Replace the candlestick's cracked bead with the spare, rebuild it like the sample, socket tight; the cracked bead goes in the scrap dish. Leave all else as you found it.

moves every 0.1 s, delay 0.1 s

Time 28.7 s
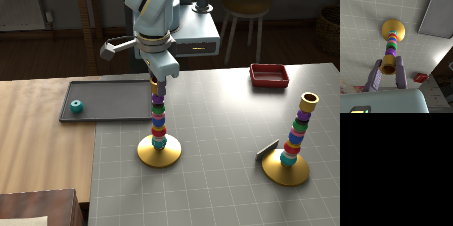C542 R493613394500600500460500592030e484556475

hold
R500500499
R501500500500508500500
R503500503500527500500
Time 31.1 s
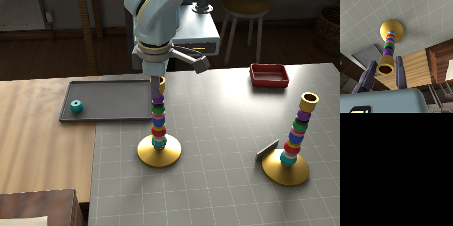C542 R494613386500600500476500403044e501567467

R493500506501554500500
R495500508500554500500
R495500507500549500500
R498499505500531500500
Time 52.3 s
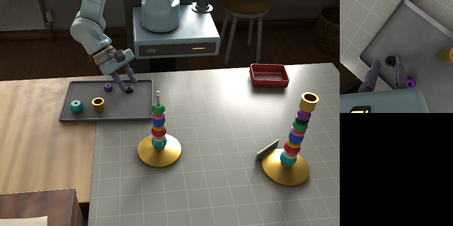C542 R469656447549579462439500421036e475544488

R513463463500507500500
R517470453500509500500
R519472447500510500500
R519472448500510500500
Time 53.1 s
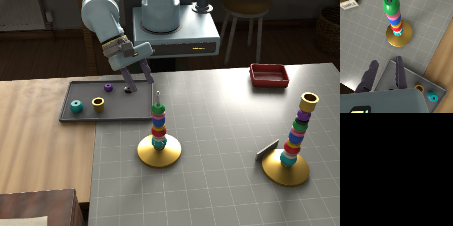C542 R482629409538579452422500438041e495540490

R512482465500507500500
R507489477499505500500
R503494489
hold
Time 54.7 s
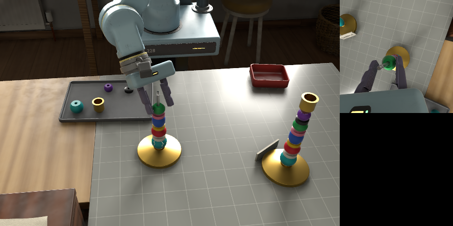C542 R492628388533579448415500447041e504549481

R500500500500499500460
hold
hold
hold
hold
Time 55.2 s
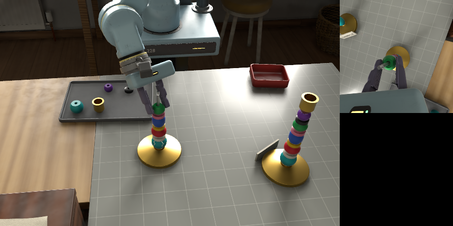C542 R492628388533579448416500446030e504549481

hold
hold
hold
R499493500
R499484500
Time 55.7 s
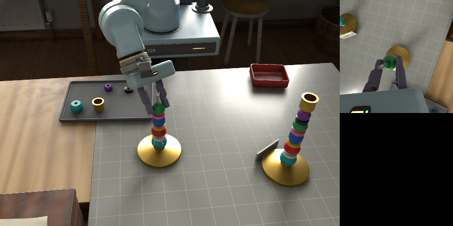C542 R492628388533579448416500446029e504549481

R499471500
R500464499
R500468500
R500478500
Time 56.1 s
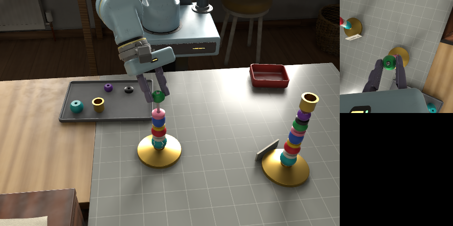C542 R492617388533579448416500446029e504546484

R500489499
hold
hold
hold
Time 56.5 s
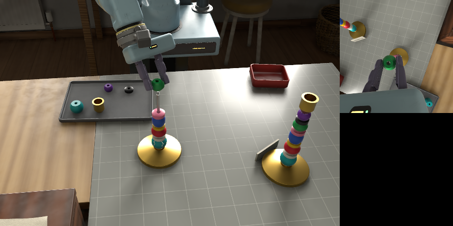C542 R492611388533579448416500446029e504544486

R494500507
R486500514500498500500
R474501525500495500500
R464505534500494500500e480488513
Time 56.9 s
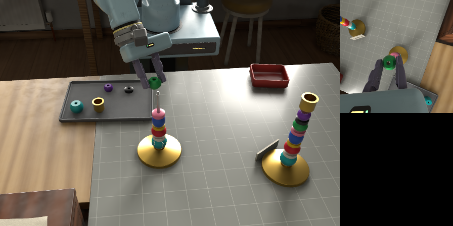C542 R490611391534579448417500445029e503542487

R459510540500493500500
R459516541501493500500
R459522539501493500500
R461526538501493500500
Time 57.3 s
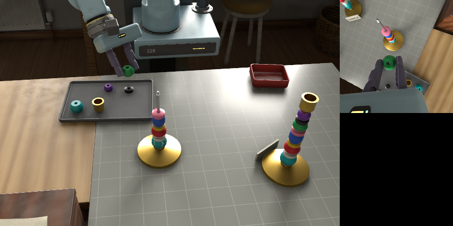C542 R473615407539579452422500437029e492538493

R462528537500492499500
R462529537500492500500
R461530538501493500500
R462530537501493500500
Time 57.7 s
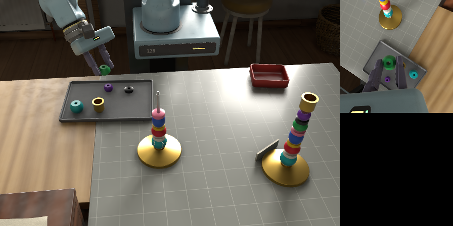C542 R456627424544579457430500429029e479539493

R464533534500494500500
R468538530500494500500
R479545522500496500500
R487549513500498500500
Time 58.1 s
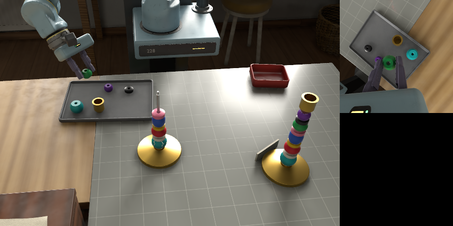C542 R441642439548579461437500422029e465545491

R495538505
R498525501
R500514500
R500506500500500500511
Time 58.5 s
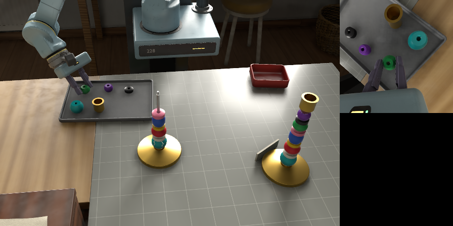C542 R438659443549579462439500421029e457554486

R501502500
hold
R500500500
hold
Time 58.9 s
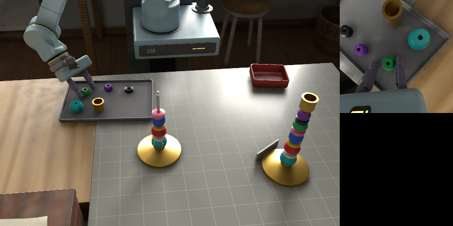C542 R438661443549579462439500421040e456555485

hold
hold
R499491498
R500481496
R507470491500501500500
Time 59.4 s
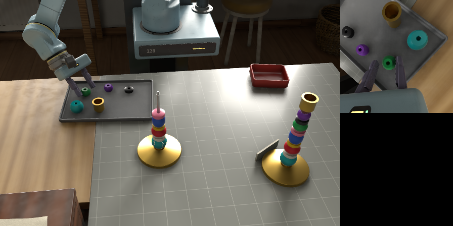C542 R437658442549579462439500421040e457554485

R516465483500503500500
R528469474501505500500
R537476465501507500500
R542479460500508500500
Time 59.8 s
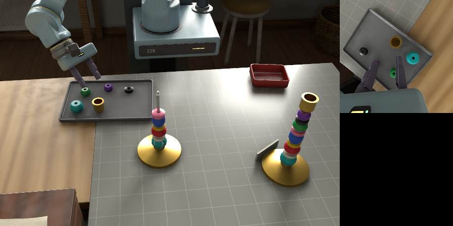C542 R446644433547579460434501425040e466547488

R541479461499508500500
R541479461500508500500
R542479460500508501500
R541479461500508501500
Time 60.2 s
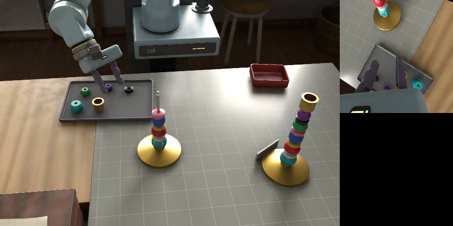C542 R464635415541579455426501433040e482544487

R541479462499509500500
R539481463499508500500
R537482465500507500500
R528486473500506500500
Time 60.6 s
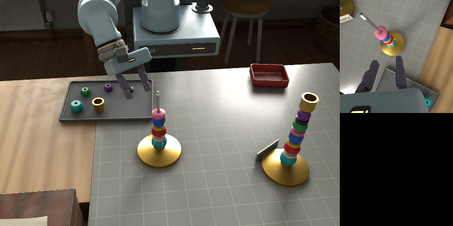C542 R482626399535579450418500442040e496544486

R518491483500504500500
R507496493
hold
hold
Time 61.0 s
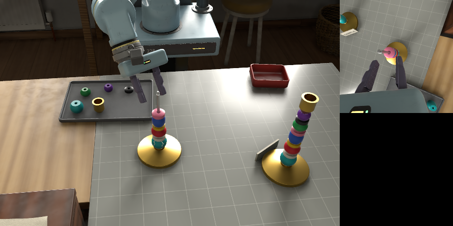C542 R488623392533579448415500447040e503546484

hold
R503508495
R507516490499500500500
R508518489
R507512492
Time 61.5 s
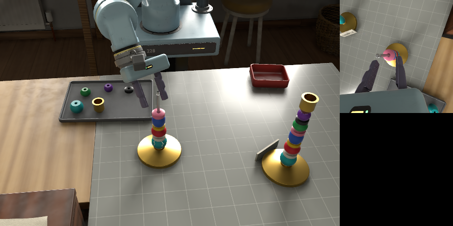C542 R490627390533579448415500447040e503548482

R506507496
R504504499
R502501501
hold
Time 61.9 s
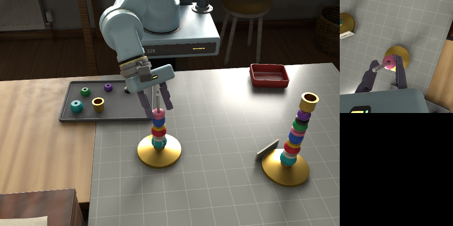C542 R492630388533579448415500447040e504550480

hold
R499500500500500500460
hold
R500500500
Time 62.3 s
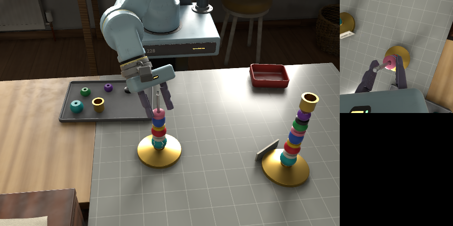C542 R492630388533579448415500447039e504550480

hold
hold
hold
hold
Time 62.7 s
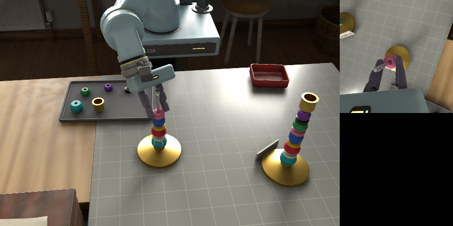C542 R492630388533579448416500446028e504550480

hold
R499491499
R499481500
R499466500
R499458500500500500500
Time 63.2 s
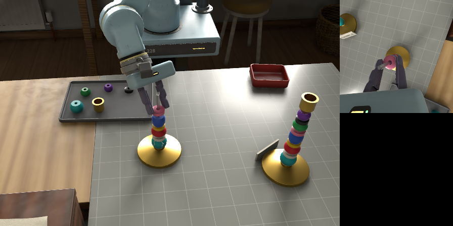C542 R492626388533579448416500446028e505549481

R499463500
R500475500
R500487500
hold
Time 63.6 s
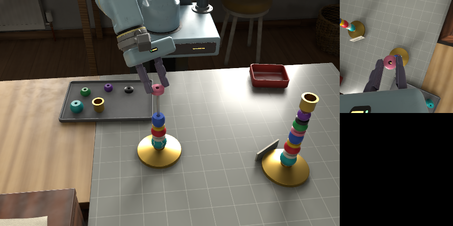C542 R492612388533579448416500446028e505544486

hold
hold
R493500507500498500500e499498502
R485502515500497500500
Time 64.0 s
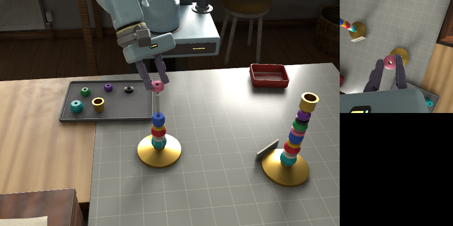C542 R492611388533579448416500446028e505544486

R474506527500495500500
R466514535500493500500
R462524538500492499500
R464532537501492499500
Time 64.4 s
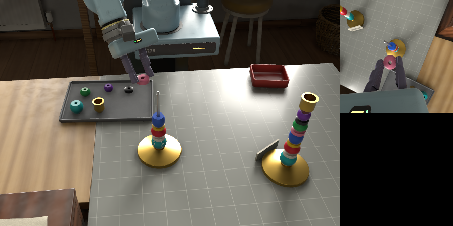C542 R482614399537579450420499440028e499540490

R465537536501492500500
R465538536500492500500
R465538537500492500500
R465538537501492500500
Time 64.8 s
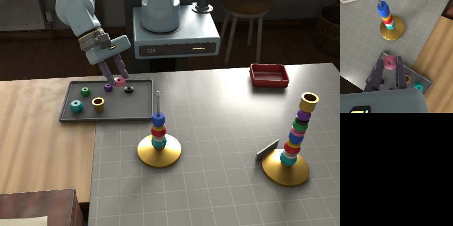C542 R467629415543578455428500431028e486541490

R465537536501492500500
R467537533500492500500
R474537527500494500500
R483536518500496500500
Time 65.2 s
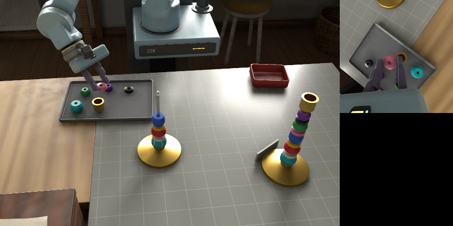C542 R452646431548578461436500423028e471546487

R492530509
R496524503
R500514500
R500507500500500501511
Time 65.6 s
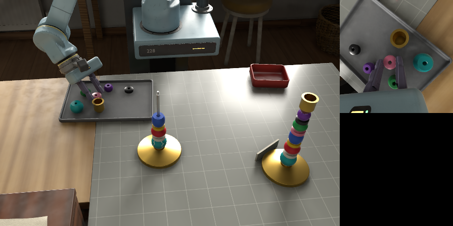C542 R447659436549578462439500421028e463554483

hold
hold
hold
hold
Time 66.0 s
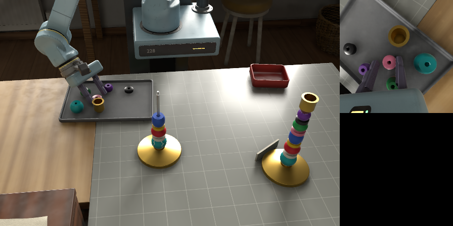C542 R447661436549579462439500421039e463555482

hold
R499491498
R500481496
R507471491500502500500
R516466483500504500503
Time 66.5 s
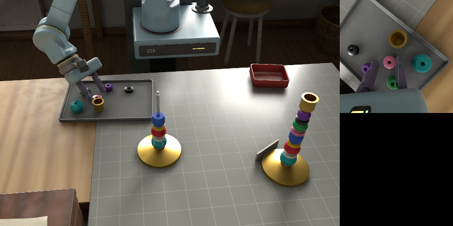C542 R447657436549579462439500421039e464553483

R528469472500506500503
R536476463500509500500
R540480459500510500500
R541479459500510500500
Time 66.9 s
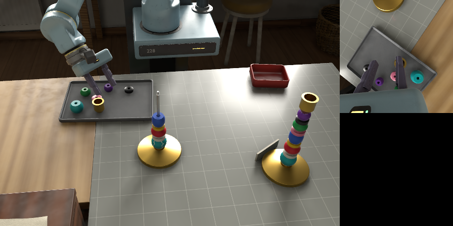C542 R457644424545579458432500427042e476546485

R540479459500510500500
R540480459500510500500
R539481460500509500500
R536482464500509500500
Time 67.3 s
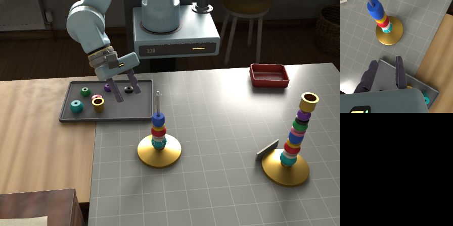C542 R475635406539579452422500438042e492545484

R528486472499507500500
R517492483499504500500
R507496492500502500500
hold
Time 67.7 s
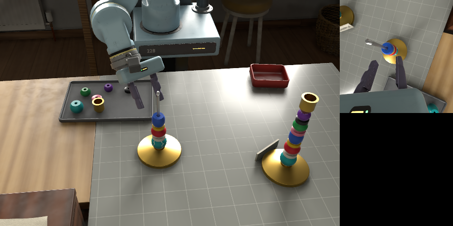C542 R487629393534579448416500446042e502547483

hold
R499500500
R500502499
R504510494
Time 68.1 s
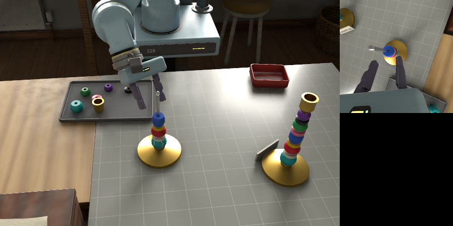C542 R488628393533579448416500446042e502547482

R507518488
R509519488
R508515491
R506509496
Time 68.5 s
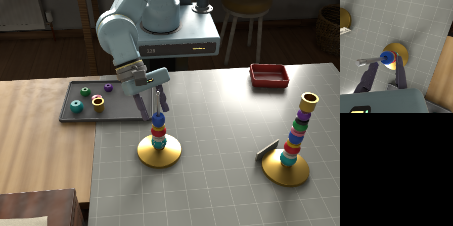C542 R490634389533579448416500446042e503552478

R504504498
hold
hold
R500501500500500500460
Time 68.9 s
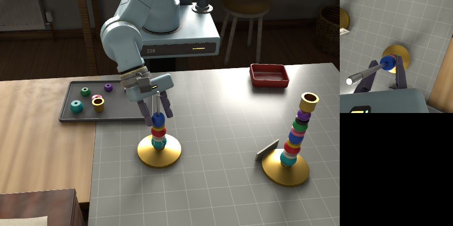C542 R492637388533579448416500446042e504554477

R500500500500500500460
R500500500500500500460
hold
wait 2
R500500500500500500460
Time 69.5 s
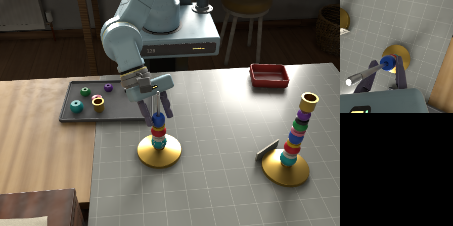C542 R492637388533579448416500446041e504554477

hold
hold
hold
hold
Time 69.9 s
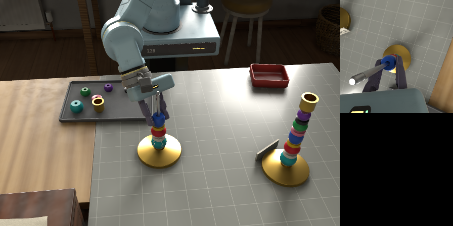C542 R492637388534579448416500446029e504553477

hold
R498494499
R498485499
R498471499e505490509
R499460499
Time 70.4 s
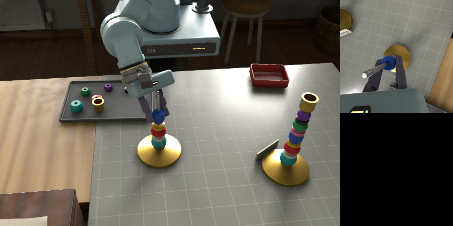C542 R492633388534579448416500446029e504552478

R499455500
R499456500
R499467499
R499479499
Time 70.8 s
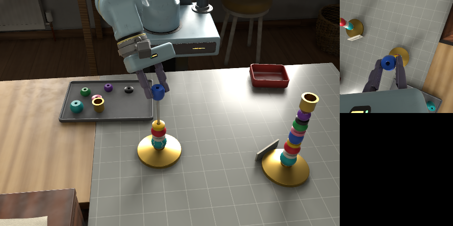C542 R492615388533579448416500446029e506546484

R499490500
hold
hold
hold
R498500510500499500500
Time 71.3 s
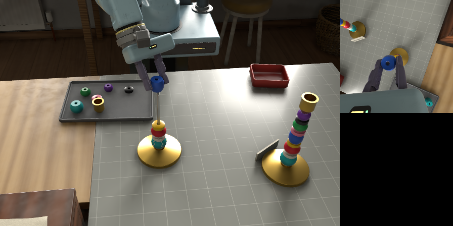C542 R492611388533579448416500446029e506545485

R494501522500497500500
R489507538500494500500
R486518550500491500500
R485529554500490500500
